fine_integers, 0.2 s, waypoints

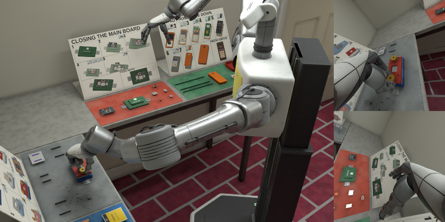R 483 -474 241, 0 0 -100, 100 0 0, 104, tips 9 -10 133, 25 112 135, 7 113 135, -11 113 131. L 680 233 47, 0 0 -100, -91 42 -1, 9, tips 16 -33 134, 16 -68 136, 7 -48 68, -11 -47 60. Base. Camera 278 1295 1096, 7 -81 -58, -100 -9 1
48269,-47419,24083,-22199,-22197,6,10370,876,-999,13307,2489,11226,13491,652,11269,13534,-1138,11309,13134,68022,23325,4739,-16915,26456,-82,874,1579,-3341,13353,1623,-6850,13569,731,-4819,6783,-1074,-4685,6019,0,0,0

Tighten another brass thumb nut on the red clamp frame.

48273,-47447,24070,-22197,-22192,16,10370,877,-993,13308,2491,11222,13493,654,11266,13535,-1140,11305,13136,67986,23304,4770,-15439,27359,-60,0,1776,-6186,12222,2223,-3646,12169,721,-4750,6827,-1072,-4616,6051,-2,8,2
